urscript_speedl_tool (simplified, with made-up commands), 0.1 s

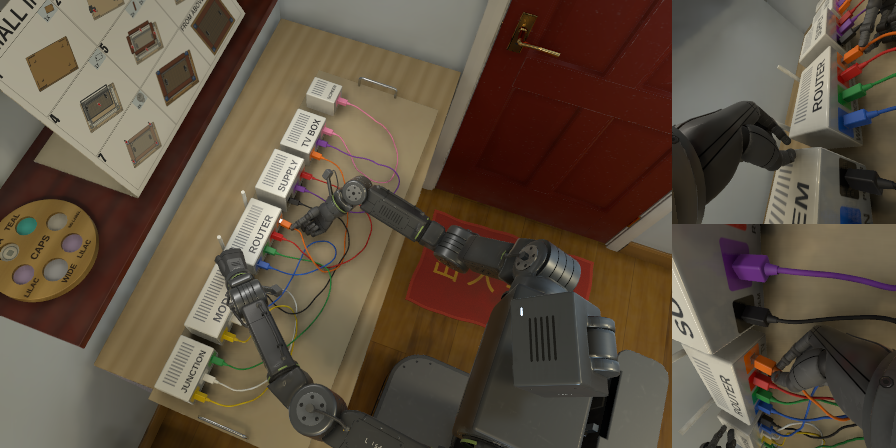R -72 1347 601, -88 3 -48, -3 99 14, 0, tips 13 31 104, 13 47 105, 5 37 60, -8 34 53, -18 33 49. L -221 1289 468, -32 93 18, 22 26 -94, 1, tips 12 -30 103, 13 -50 105, 5 -37 62, -8 -33 56, -18 -33 50. Base. Camera 1397, 3 91 41, 100 -3 0

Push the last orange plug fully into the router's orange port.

right: speedl(in_tool([0.020, -0.006, -0.001, 0.00, 0.00, 0.00]), a=5)
right: rq_move(254)
right: set_thumb([0.000, 0.000, 0.000])
right: set_index([0.000, 0.000, 0.000])
right: set_middle([0.000, 0.001, -0.018])
right: set_ring([0.000, 0.000, 0.000])
right: set_little([0.000, 0.000, 0.000])
left: speedl(in_tool([0.000, 0.000, 0.000, 0.00, 0.00, 0.00]), a=5)
left: rq_move(181)
left: set_thumb([0.000, 0.000, 0.000])
left: set_index([0.000, 0.000, 0.000])
left: set_middle([0.000, 0.000, 0.000])
left: set_ring([0.000, 0.000, 0.000])
left: set_little([0.000, 0.000, 0.000])
set_base([0.000, 0.000, 0.00])
